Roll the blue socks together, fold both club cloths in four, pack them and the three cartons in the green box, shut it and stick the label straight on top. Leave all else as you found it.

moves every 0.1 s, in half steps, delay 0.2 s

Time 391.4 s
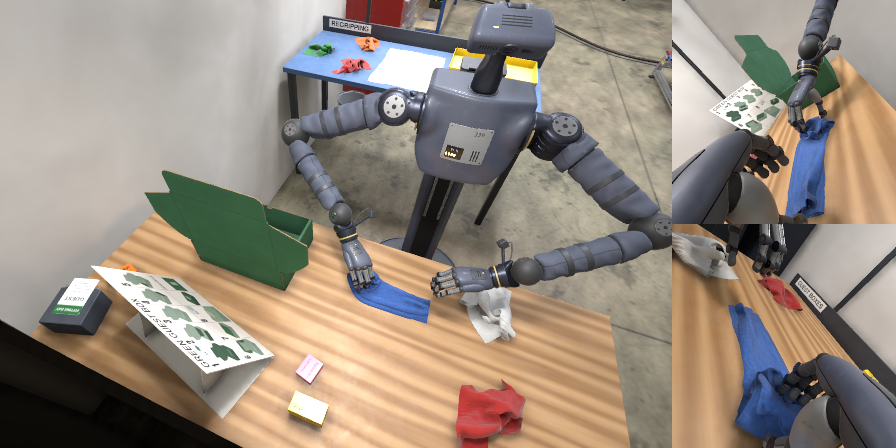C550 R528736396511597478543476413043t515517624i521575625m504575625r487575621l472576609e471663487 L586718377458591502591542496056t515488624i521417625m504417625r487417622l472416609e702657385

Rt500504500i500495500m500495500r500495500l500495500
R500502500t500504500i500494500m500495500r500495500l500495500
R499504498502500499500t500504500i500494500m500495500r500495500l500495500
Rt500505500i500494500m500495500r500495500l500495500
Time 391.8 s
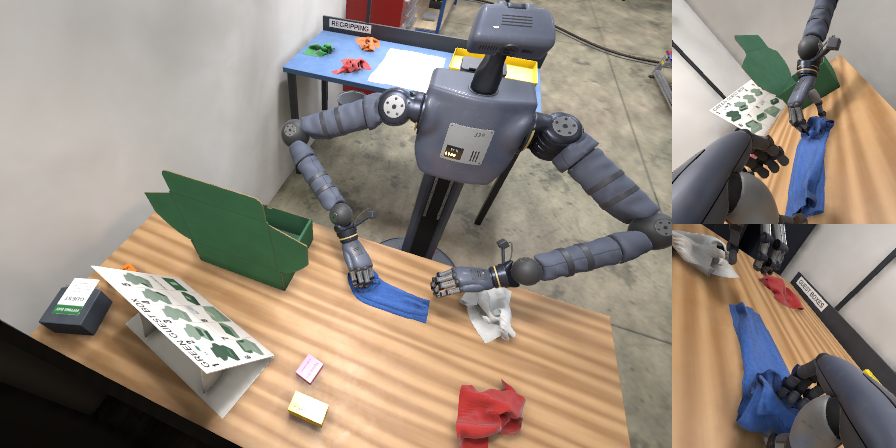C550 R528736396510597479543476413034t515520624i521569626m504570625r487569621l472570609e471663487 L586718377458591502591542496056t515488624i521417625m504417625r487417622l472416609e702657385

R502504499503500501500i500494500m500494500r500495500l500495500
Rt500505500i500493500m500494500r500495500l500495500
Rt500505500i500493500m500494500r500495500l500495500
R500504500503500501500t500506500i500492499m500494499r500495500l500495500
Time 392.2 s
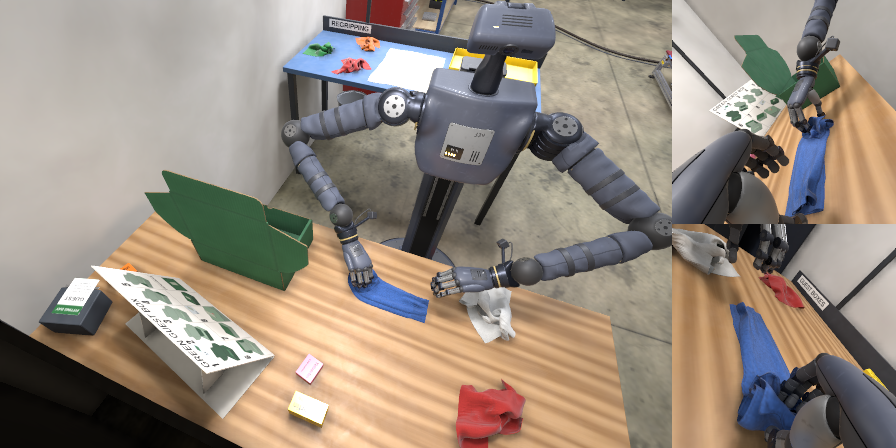C550 R529736395510597480543478413025t515524625i521563626m504565626r487563621l472564609e471664486 L587718377458591502591542496056t515488624i521417625m504417625r487417622l472416609e702657385

Rt500506500i500491499m500493499r500495500l500495500
Rt500507499i500491499r500495500l500494500
Rt500508499i500492499m500494499r500495500l500494500
Rt500508499i500495499m500499499r500495500l500494500
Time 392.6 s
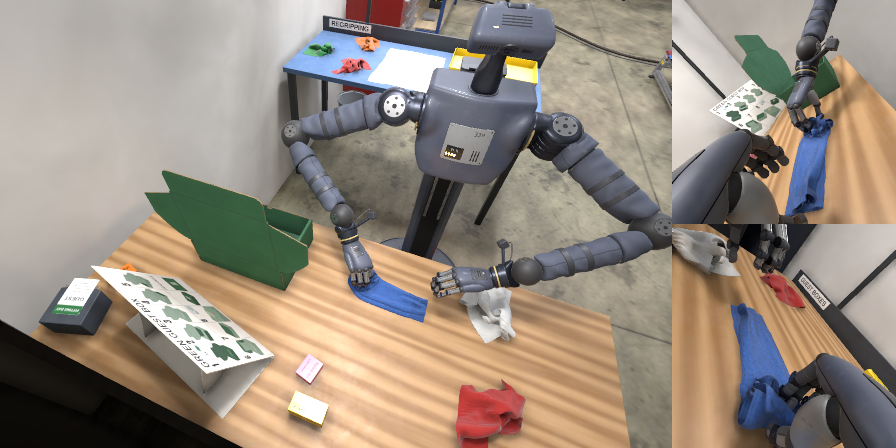C550 R529736395509598480543478412017t515527625i521558626m504561626r487558622l472559609e471664486 L587718377458591502591542496056t515488624i521417625m504417625r487417622l472416609e702657385

Rt500510498i500492498m500497499r500494500
Rt502524492i499485494m501493497r500495500l501497500
Rt504536484i498478490m501488495r500496500
Rt504537482i497477489m501488495l500498500
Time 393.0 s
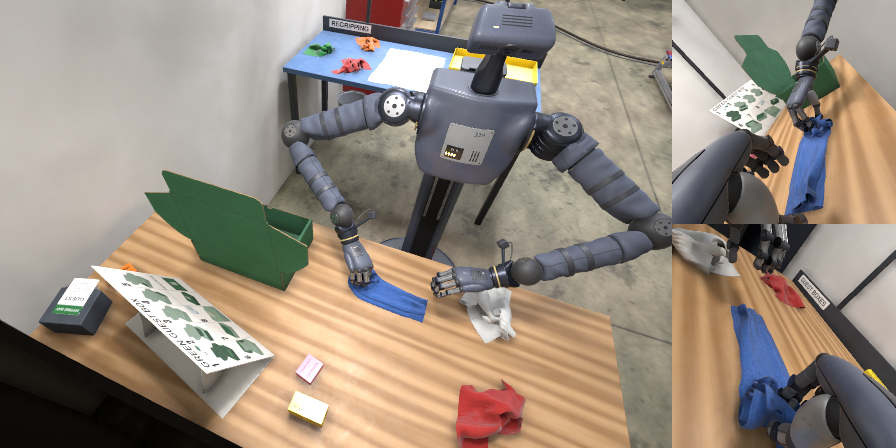C550 R529736395509598480543478412011t515531625i522554627m504559625r487551622l472552609e471664486 L587718377458591502591542496056t515488624i521417625m504417625r487417622l472416609e702657385

Rt504536483
Ri498477489r501497499l500499500
Rt504536483i497476489m500489496l500499500
hold
Ri498475489m500488496r500497499l500499500
Rt504537482m501488495
Ri497474488m501488495
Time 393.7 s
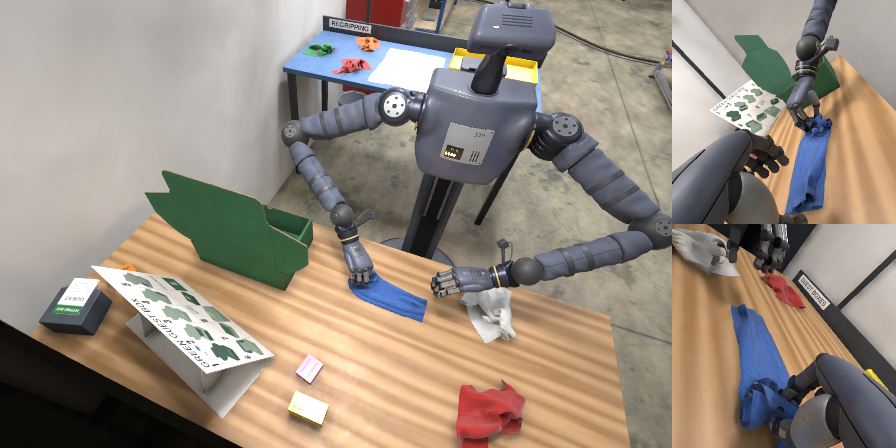C550 R529736395509598480543478412007t515533624i521554627m504557625r487550622l472550609e471663486 L587718377458591502591542496056t515488624i521417625m504417625r487417622l472416609e702657385

Rt505538482m501488495
hold
hold
Rm501488494
hold
hold
Rt504539481
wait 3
R498502501507500502500
R498494501512498505500
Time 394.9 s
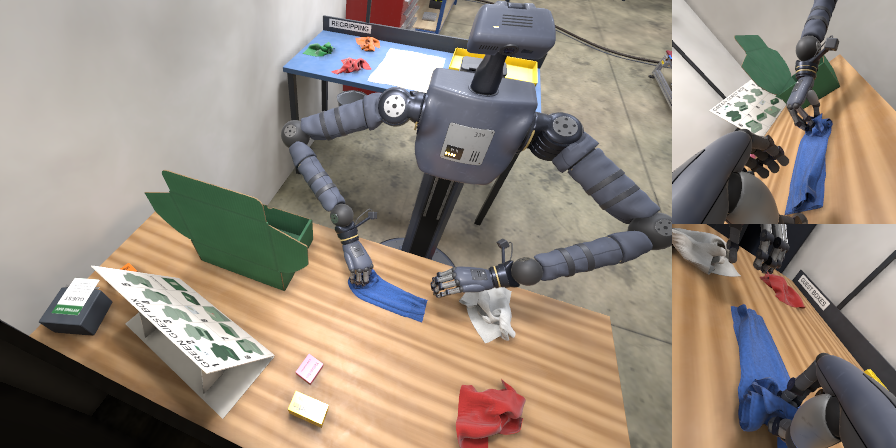C550 R529736395509598480543478412006t515533625i522553626m503556625r487549622l472549609e471663486 L587718377458591502591542496056t515488624i521417625m504417625r487417622l472416609e702657385

R500486500515496508500
R501478497518496511500
R504476494521492512500
R508476491523488514500
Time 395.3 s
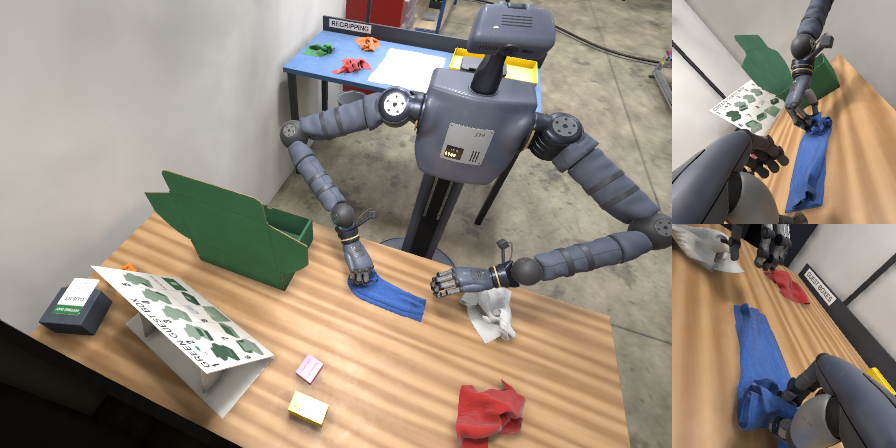C550 R528734395505599490545488412006t515533625i522553626m503555625r487549622l472549609e470661481 L586718377458591502591542496056t515488624i521417625m504417625r487417622l472416609e702657385

R511478488523486514500e502490442
R512480486523484514500
R512482486522484516500
R512484486522484516500m501489495
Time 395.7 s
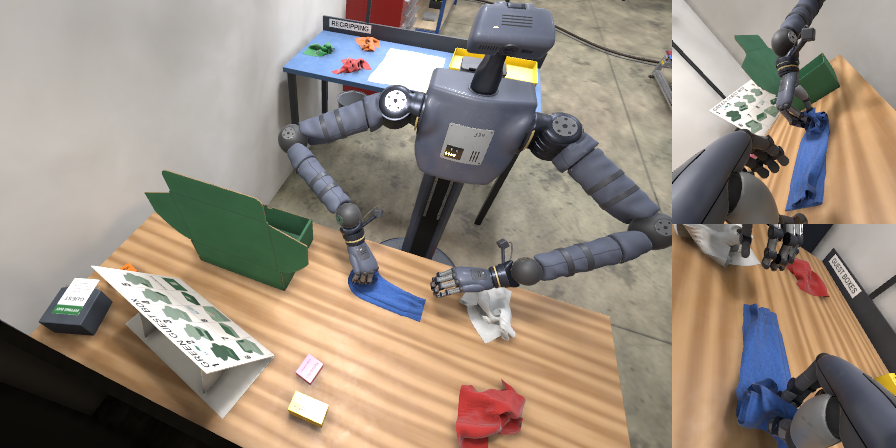C550 R530729394495600506554508416006t516533625i522552626m503555625r487549622l472549609e471659470 L586718377458591502591542496056t515488624i521417625m504417625r487417622l472416609e702657385

R514488485521484514500
R518492484520482517500
R520494483518482517500t504540481
R519494481516482518500
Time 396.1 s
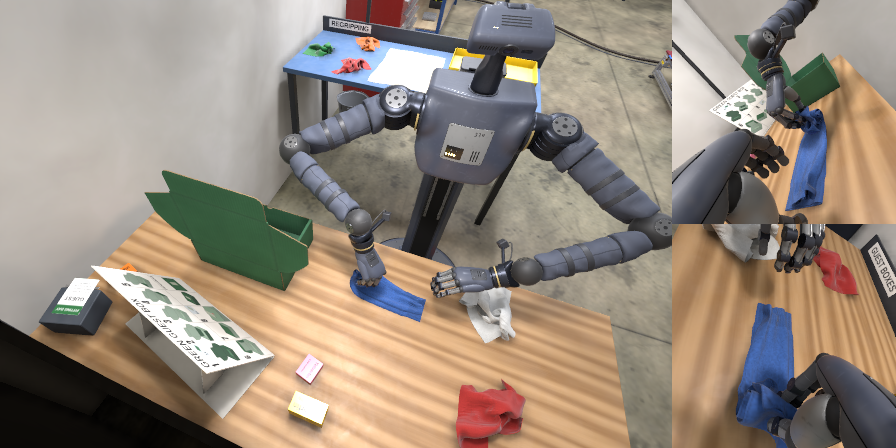C550 R532726392484597520561525425006t516532625i522552626m503554625r487548622l472549609e473659459 L586718377458591502591542496056t515488624i521417625m504417625r487417622l472416609e702657385

R520494483516480518500
R520496485518482517500i496475488m502489495
R517496486515486514500
R511496490509490510500
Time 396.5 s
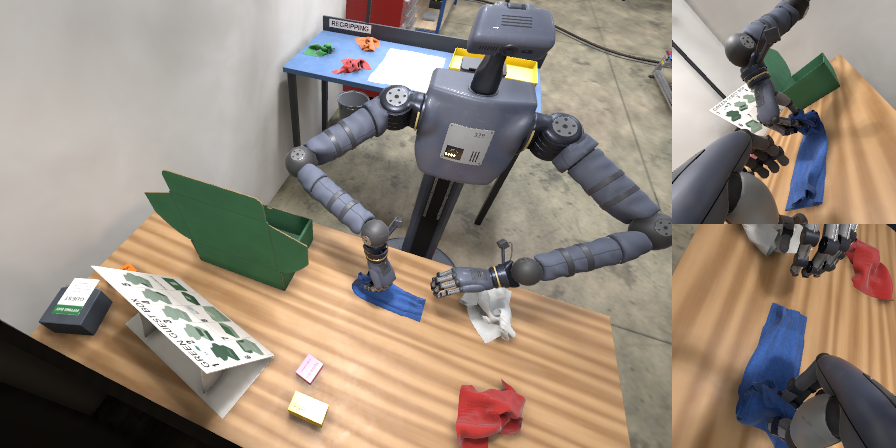C550 R536724388466589530566545440006t517532625i522552626m503554625r487548622l472549609e482659441 L586718377458591502591542496056t515488624i521417625m504417625r487417622l472416609e702657385

R505498496504494505500
Rt503541480
hold
hold
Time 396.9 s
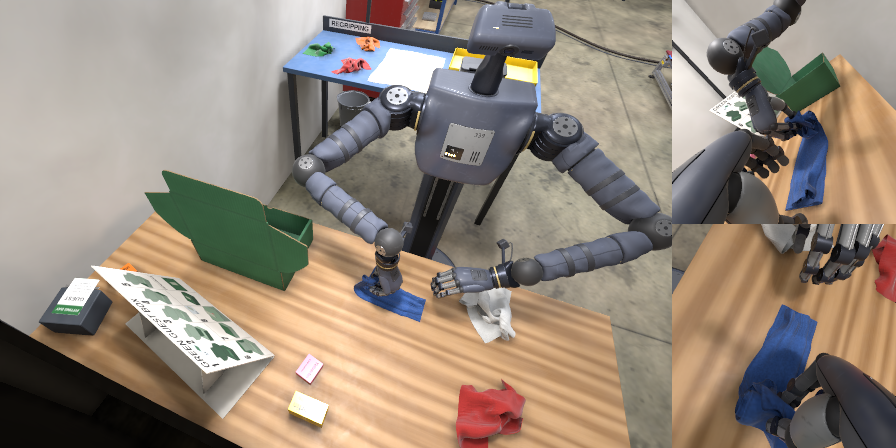C550 R538724386458585532567553448005t517532625i522551626m505553625r487548622l472549609e485659437 L587718377458591502591542496056t515488624i521417625m504417625r487417622l472416609e702657385

R502502499504498505500 L509498501
R504502499507496508500 L520498502498498501500
R506500498508494512500 L530496503498496501500
R508500498509492516500 L537496505500496500500
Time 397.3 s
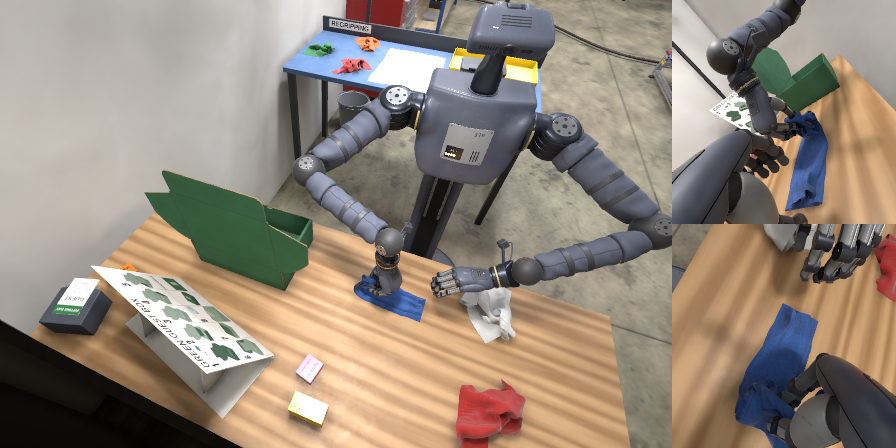C550 R538724386456583533566555449005t517532625i522551626m505553625r487548622l472549609e486659435 L588718377458591502591542496056t515488624i521417625m504417625r487417622l472416609e704657386

R508502498512490517500 L539494504500496500500
R508502498512490519500 L539494504500494500500
R507502496512490519500 L539494504500494500500
R508502498512490517500 L539496504502496499500
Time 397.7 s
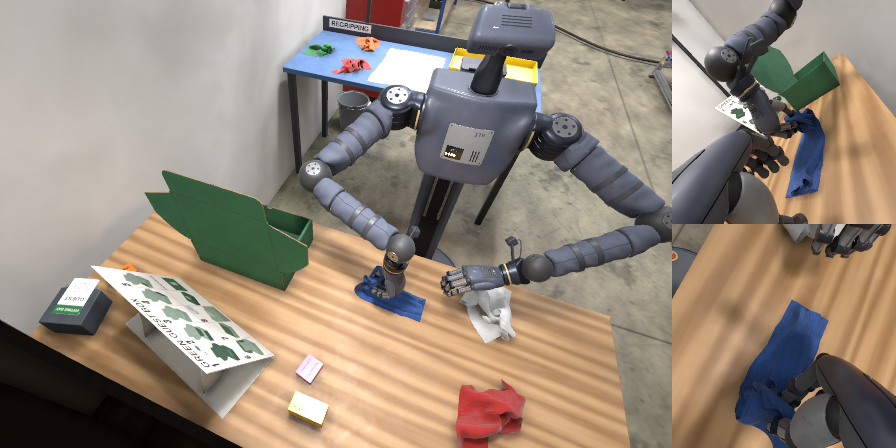C550 R539724386445575537562566458005t517532625i522551626m505553625r487548622l472549609e492659427 L596717378458591500591542499056t515488624i521417625m504417625r487417622l472416609e711655392

R506502498510492518500 L539496504502496499500
R506504498510492518500 L539494504500494500500
R508504498510490518500 L539494502500492500500
R510506497511490520500 L537494498500492500500
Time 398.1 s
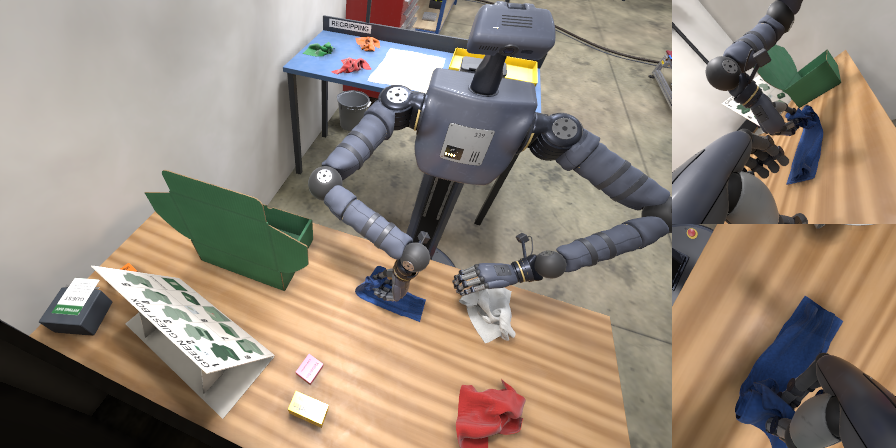C550 R540724385433563538554577468005t518532625i522551626m505553625r487548622l472549609e500658421 L605716379458591498591542503056t515488624i521417625m504417625r487417622l472416609e719654399

R511510494511490520500 L539494498500492500500
R511514494510490518500 L539492498500494500500
R511514496508490518500 L539492498500494500500
R513514496507490517500 L539494498500492500500
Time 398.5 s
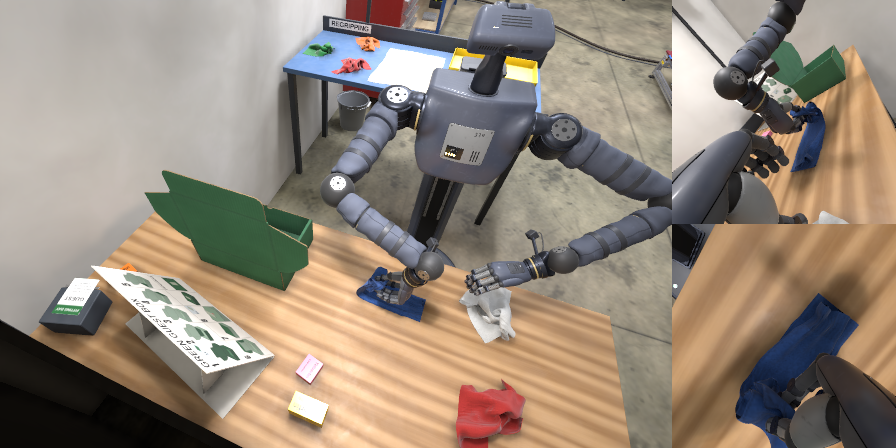C550 R541725384422550537545587479005t518532625i522551626m505553625r487548622l472549609e509660415 L613714379458591496590542508056t515488624i521417625m504417625r487417622l472416609e725651407

R519514494505490509500 L539492498500492500500
R525512492500492500500 L537492498500492500500
R523510493497494497500e515498493 L529494499500494500500
R517506494498496494500 L520496498500496500500
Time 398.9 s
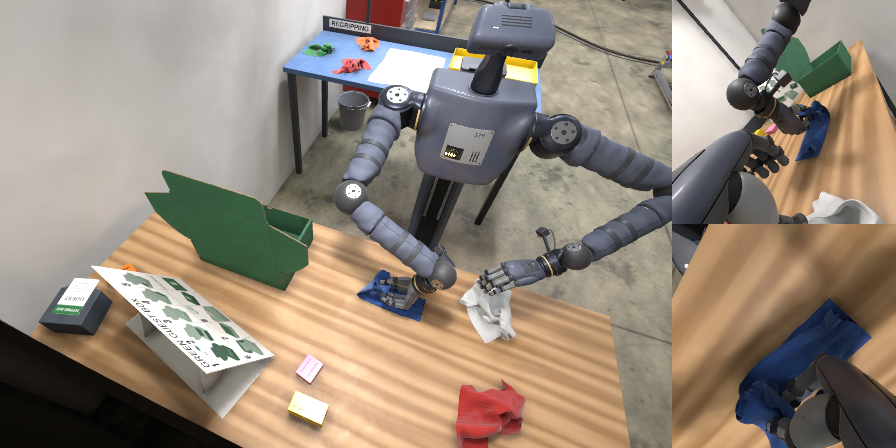C550 R545728383415541533538591485005t518532625i522551626m505553625r487548622l472549609e517661412 L622713378458591493590542513056t515488624i521417625m504417625r487417622l472416609e730646414

L510498499
hold
R500500500
hold
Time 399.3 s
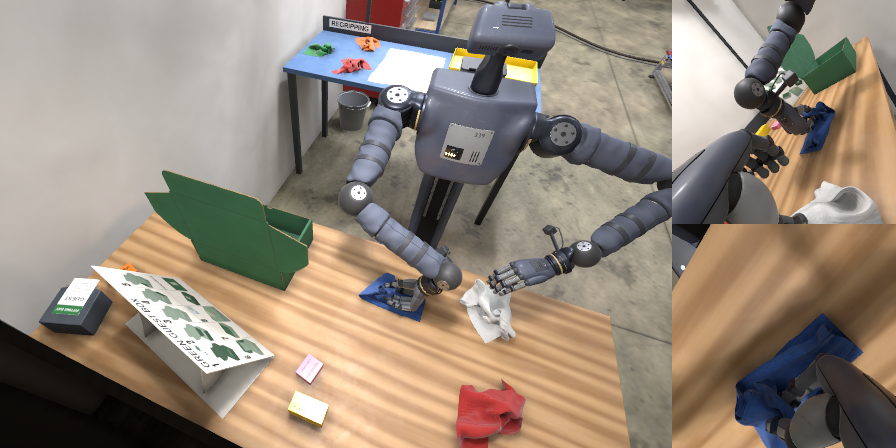C550 R548729381416544531541590485005t518532625i522551626m505553625r487547622l472549609e518661411 L626712378458591492589543516056t515488624i521417625m504417625r487417622l472416609e731645416

R502500499
R506500498499500496500
R511500496498500492500
R511500496498500492500 L500500500
R511500496498500492500
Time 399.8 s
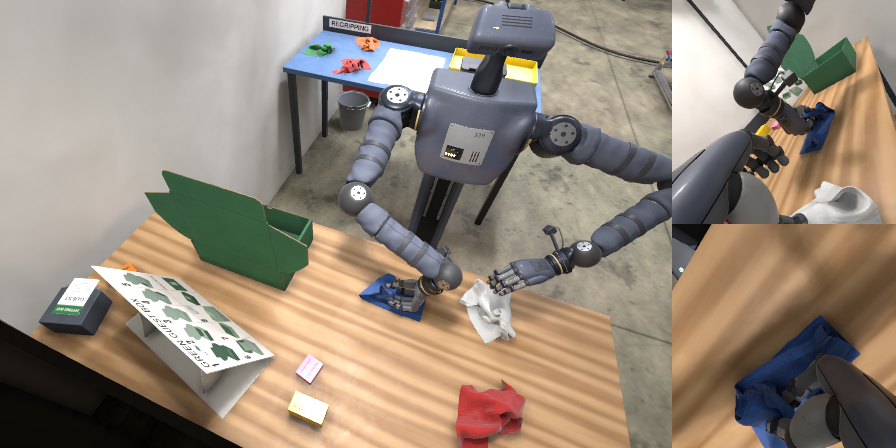C550 R549730381417546531544589484005t518532625i522551626m505553625r487547622l472549609e518661411 L626712378458591492589542516056t515488624i521417625m504417625r487417622l472416609e731645416

hold
R503500501
hold
R500500500
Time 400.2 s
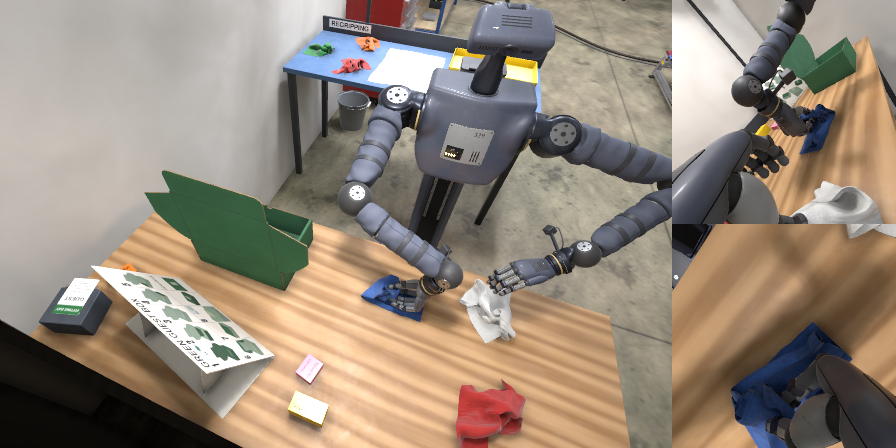C550 R551730380419550530547587483005t518532625i522551626m505553625r487547622l472549609e517661411 L626712378458591492589542516056t515488624i521417625m504417625r487417622l472416609e731645416

hold
hold
R502500499496500493500t502540482i496477489
R504498499494500487500t500527490i498490496m499500499r499509502l497508502
R502498499496500487500t498500498i499513501m499513500r499520502l497521503
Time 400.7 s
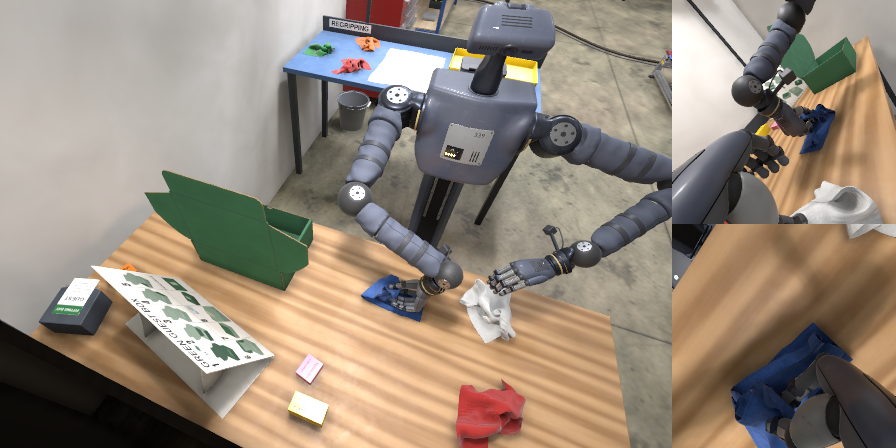C550 R551730380420552529549585482005t518532625i522551626m505553625r487547622l472549609e516661412 L626712378458591492589542516056t515488624i521417625m504417625r487417622l472416609e731645416

R504498499495498485500t497480499i500529500m499525500r500535500l500534500
R504498499495500485500t498473499i499529498m500528499r500526500
R506498500496500487500t499474500i499522498m500521500r502514498
R504496499496500487500t500490500m500510500r501507499l502507498
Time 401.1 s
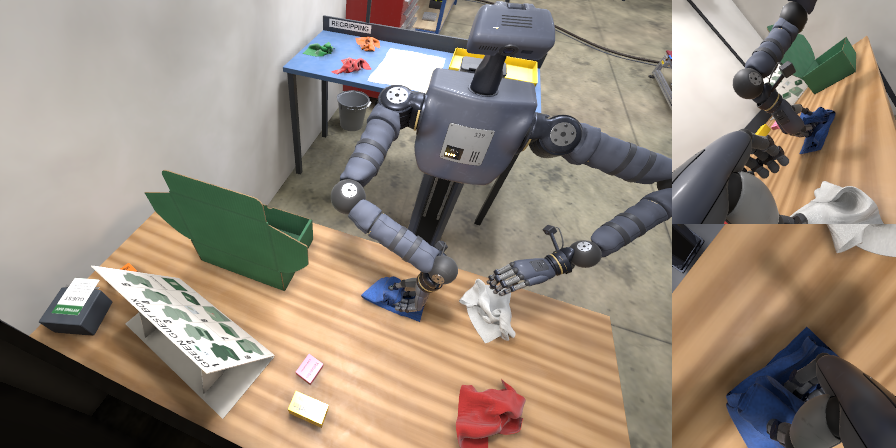C550 R552730380426562527558579479042t515518625i522575627m504575625r486578623l471579611e512662414 L626712378458591492589542516056t515488624i521417625m504417625r487417622l472416609e731645416

R504496499495500485500i500503500r501504499
R504498499493500485500t500502500
R504498499493500485500m500499500l500501500
R504498499495500485500t500501500
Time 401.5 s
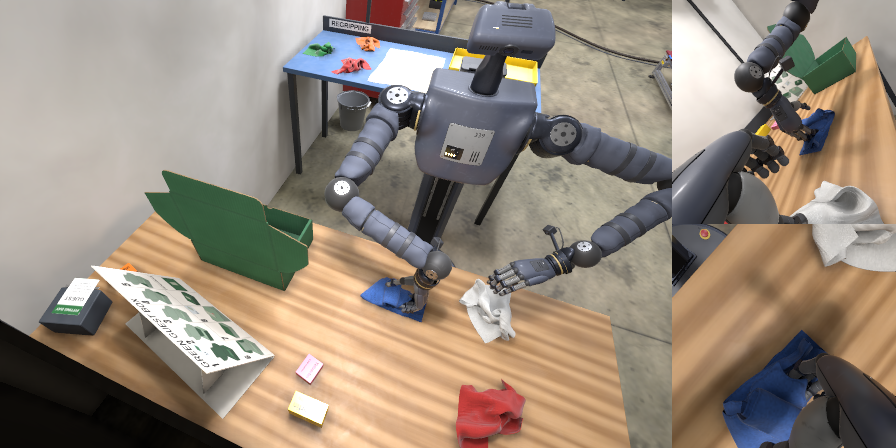C550 R554730380432569524565572477062t515508625i521585625m504585625r488584622l472586609e508662416 L626712378458591492589542516056t515488624i521417625m504417625r487417622l472416609e731645416

R504498499496500487500
R504498499496500487500
R504498501495500485500
R502498499495500485500
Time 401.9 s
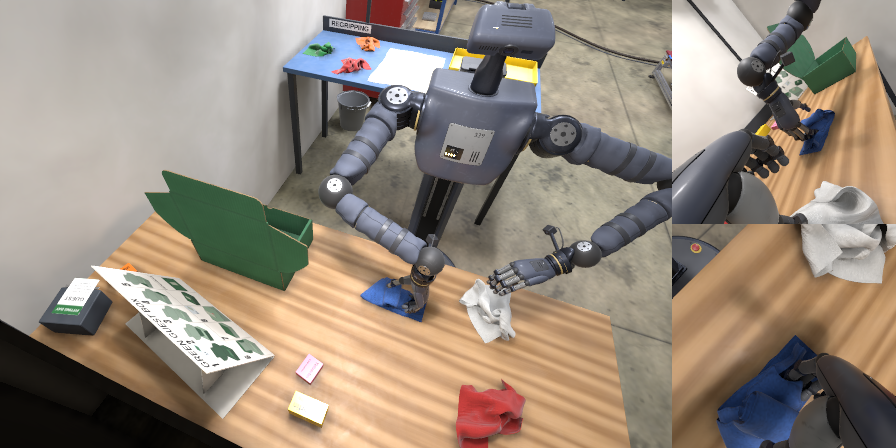C550 R555729379440577521573564474060t515509624i521585625m504584625r488585622l472587609e504663419 L626712378458591492589542516056t515488624i521417625m504417625r487417622l472416609e731645416

R504498499495500485500
R504500499495500485500
R504500499496500487500
R504498499496500487500
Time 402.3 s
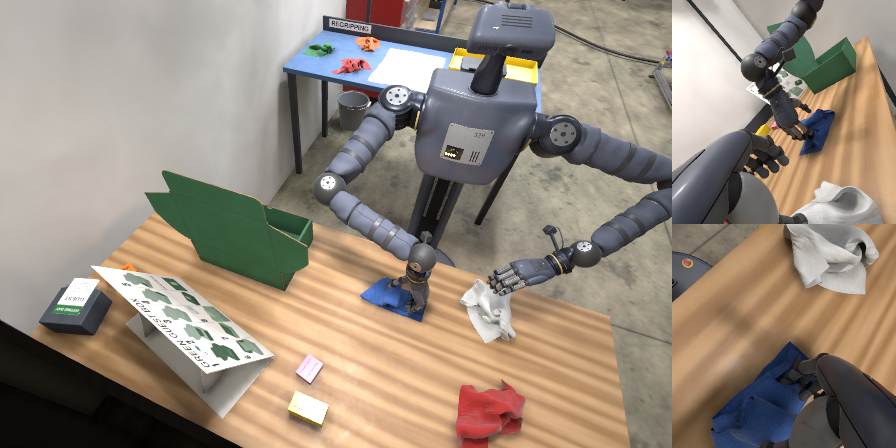C550 R556729379451585518580552471060t515509624i521585625m504584625r488585622l472587609e499664424 L626712378458591492589542516056t515488624i521417625m504417625r487417622l472416609e731645416

R504498499494500487500
R503500501497502490500
hold
R500500500500500500500
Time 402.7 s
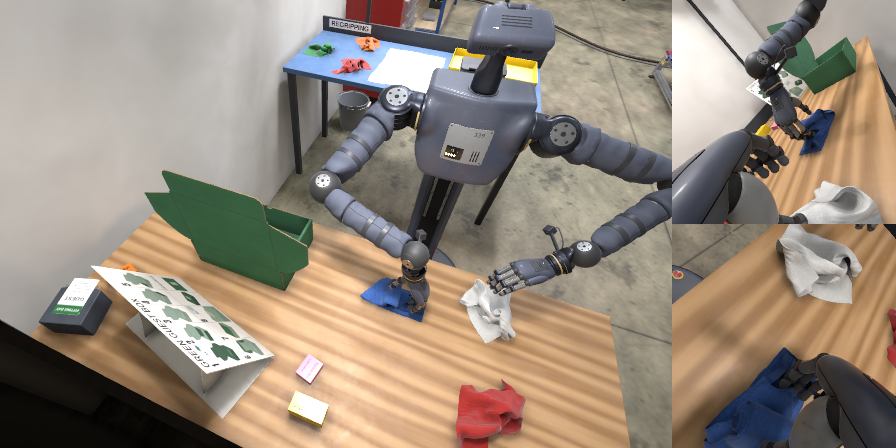C550 R557729378459590515584544469060t515509624i521585625m504584625r488585622l472587609e496665427 L626712378458591492589542516056t515488624i521417625m504417625r487417622l472416609e731645416

hold
hold
R494496502498500494500t500498500i500501500m500502500r500502500l500502500e488494508
R490492503496502487500
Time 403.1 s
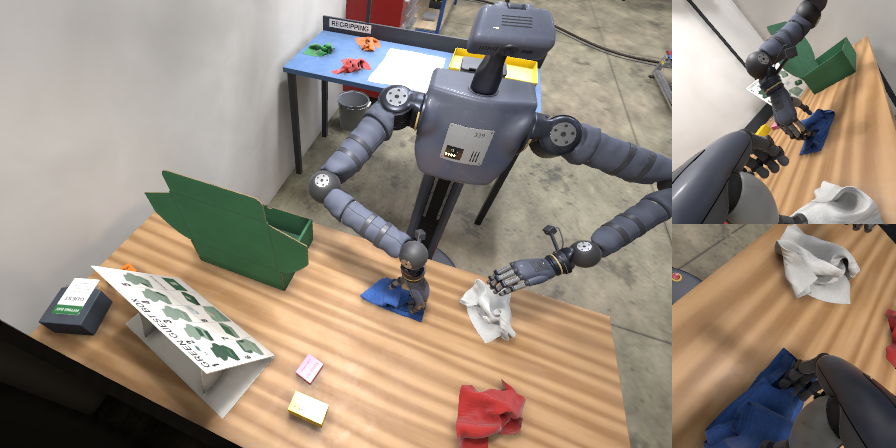C550 R557729378459590515584544469060t515509624i521585625m504584625r488585622l472587609e496665427 L626712378458591492589542516056t515488624i521417625m504417625r487417622l472416609e731645416

R483490506491502478500
R479488507489504472500i500501500
R477486505488504470500
R480488504488502470500
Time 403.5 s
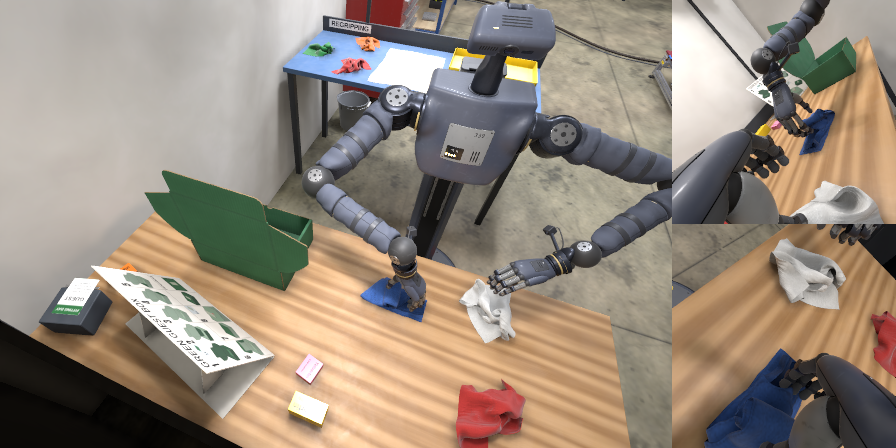C550 R555728379471595511589531466063t515508624i521586625m504586625r488586622l472589609e491665432 L626712378458591492589543516056t515488624i521417625m504417625r487417622l472416609e731645416

R482494504489502472500
R485498505489502472500
R485500505488500470500
R485500505488500470500
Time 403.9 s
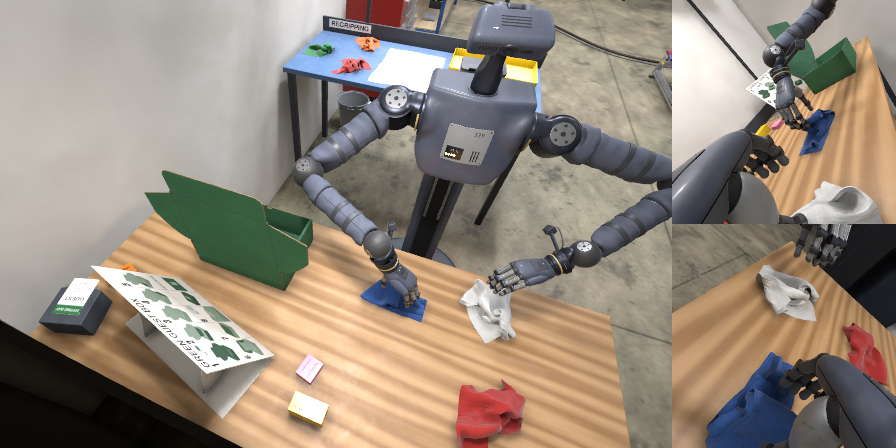C550 R552726380492600503592508463064t515507624i521586625m504586625r488586622l472589609e483667444 L626712378458591492589542516056t515488624i521417625m504417625r487417622l472416609e731645416

R485502505488500470500
R487504504488500470500
R490510503488500470500
R492514502488500470500
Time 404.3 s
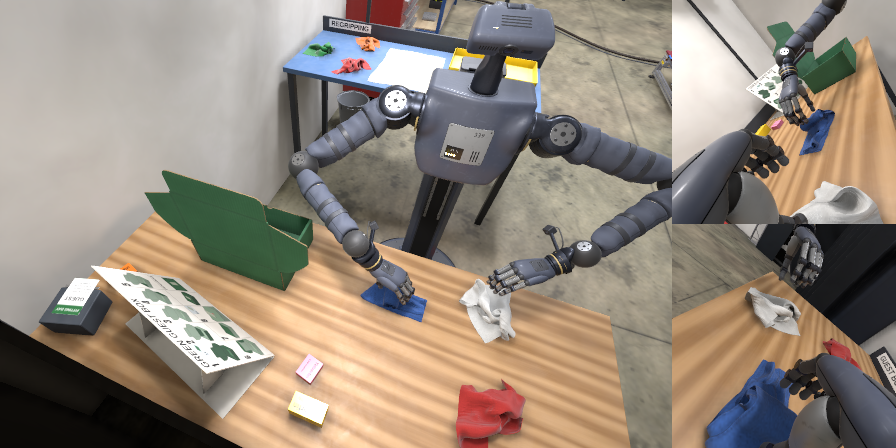C550 R549726380518598492591480463064t515507624i521586625m504586625r488586622l472589609e479672458 L626712378458591492589542516056t515488624i521417625m504417625r487417622l472416609e731645416

R494516502489500472500
R494516502489500472500
R496514501491500478500e512528519
R498512501493500483500e510518511
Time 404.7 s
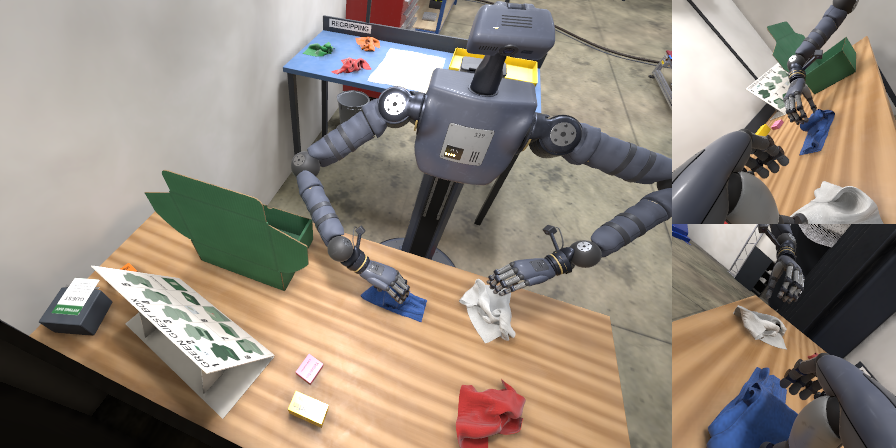C550 R549729380539590484584457466064t515507624i521586625m504586625r488586622l472589609e481679465 L626712378458591492589542516056t515488624i521417625m504417625r487417622l472416609e731645416

hold
hold
R500500500500500500500
hold
